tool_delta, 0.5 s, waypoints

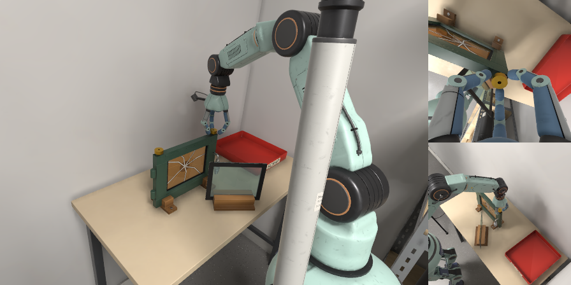R 45 439 945, 0 100 0, 74 0 68, 35, tips 0 -26 147, 22 12 146, -22 13 146. Base. Camera 1450, 5 46 88, 99 -11 0

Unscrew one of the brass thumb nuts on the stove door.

R500500500501500636491t500506499i496498500m504497500
